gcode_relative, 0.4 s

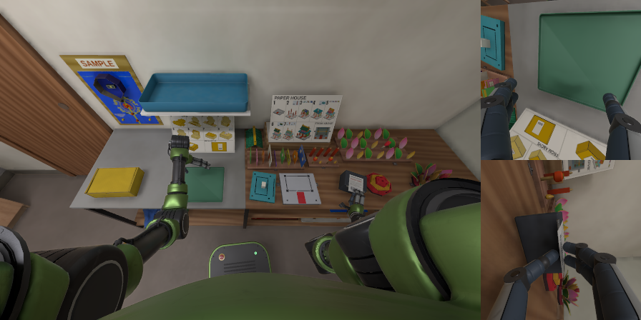R 368 -694 855, 87 -49 -7, 6 -4 100, 6, tips 0 -12 145, 12 12 147, -12 11 147. L 578 195 923, -3 -39 -92, 6 92 -39, 126, tips 0 75 145, 12 -74 147, -12 -74 146. Base. Head -6 57. Camera 103 -8 1725, 54 -5 -84, -10 -99 0

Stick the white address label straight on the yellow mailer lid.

T1 G91 G1 X0.0 Y0.0 Z0.0 A0.0 B0.0 C0.0 S0.1
T1 M100 (thumb) 0.0 4.2 0.0
T1 M100 (index) 0.0 -4.0 0.1
T1 M100 (middle) 0.0 -4.5 0.1
